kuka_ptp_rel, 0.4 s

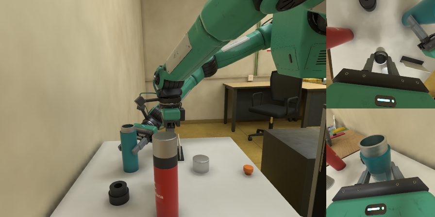R joints 69 -9 -120 41 -131 -19 -140, 707 250 84, 35 87 -34, 93 -37 0, 57. L joints 92 51 -119 105 82 -63 72, 546 295 131, 2 1 -100, 28 -96 0, 37. Torso joints 752. Camera 439 885 388, 20 -95 -23, -98 -20 -4

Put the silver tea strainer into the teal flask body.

R: PTP_REL {A1 -0.09, A2 -0.11, A3 -0.10, A4 -0.23, A5 -0.03, A6 -0.11, A7 0.08}
R: GRIP(39.5)
L: PTP_REL {A1 7.72, A2 -3.83, A3 3.69, A4 -2.53, A5 4.09, A6 -7.34, A7 7.61}
L: GRIP(30.1)
SET_torso({t1 0.8})
